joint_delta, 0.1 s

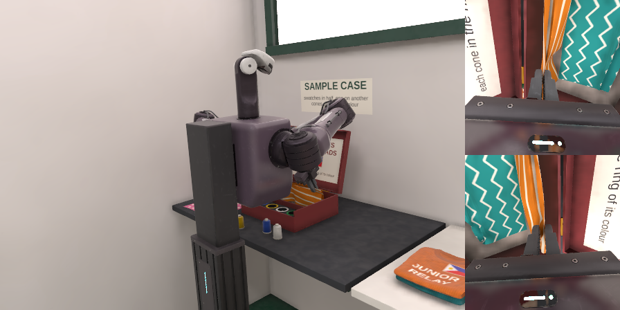R joints 107 -15 -114 83 -67 -9 96, 498 137 117, 48 2 -88, 88 3 48, 8. L joints 111 72 -122 123 -58 -23 47, 491 296 117, 48 1 -88, -88 -4 -48, 3. Torso joints 707. Base. Camera -730 -1028 653, 55 81 -21, 81 -58 -8

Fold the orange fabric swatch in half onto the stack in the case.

R490494497516496482521497 L486518489522519472491503 T501 B500500500
